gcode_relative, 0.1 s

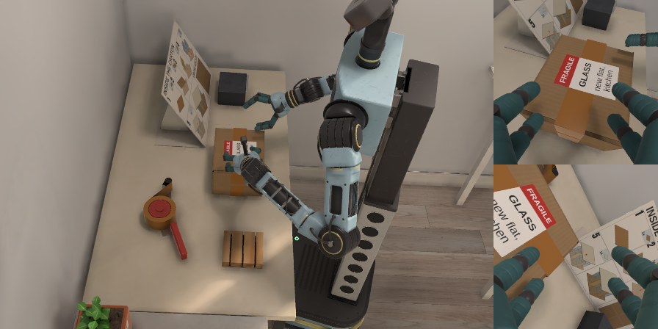R 375 -83 214, 80 29 -53, 60 -32 73, 69, tips 19 -43 131, 19 43 131, -19 43 131, -19 -42 131. L 365 107 205, 40 -70 -60, -85 -53 6, 69, tips 18 43 131, 19 -42 131, -19 -42 131, -19 43 131. Base. Camera 79 1282 1609, 14 -63 -77, -96 -28 6

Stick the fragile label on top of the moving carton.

T1 G91 G1 X11.7 Y-5.6 Z3.1 A5.4 B3.2 C-2.1 S69.6
T2 G91 G1 X4.3 Y19.9 Z4.4 A0.2 B-1.0 C2.4 S69.7
